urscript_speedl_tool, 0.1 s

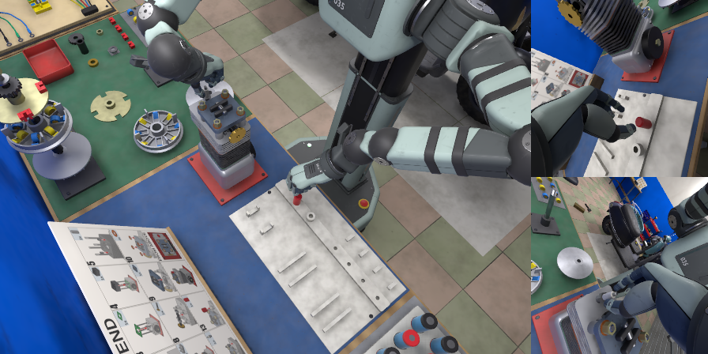R -106 626 563, 1 100 0, 47 -1 88, 11, tips 13 23 104, 12 57 107, 5 37 62, -8 33 55. L 115 790 409, 0 100 0, 99 0 13, 16, tips 13 -20 104, 13 -59 106, 5 -37 63, -8 -34 55. Base. Camera 880, 3 88 48, 100 -4 0

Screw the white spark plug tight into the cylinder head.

speedl(in_tool([0.000, 0.000, 0.000, 0.00, 0.00, 0.00]), a=5) # right
rq_move(234) # right
set_thumb([-0.012, 0.029, 0.000]) # right
set_index([0.011, -0.080, 0.003]) # right
set_middle([0.000, 0.000, 0.000]) # right
set_ring([0.000, 0.000, 0.000]) # right
speedl(in_tool([0.000, 0.000, 0.000, 0.00, 0.00, 0.00]), a=5) # left
rq_move(206) # left
set_thumb([0.000, 0.000, 0.000]) # left
set_index([0.000, 0.000, 0.000]) # left
set_middle([0.000, 0.000, 0.000]) # left
set_ring([0.000, 0.000, 0.000]) # left
set_base([0.000, 0.000, 0.00])
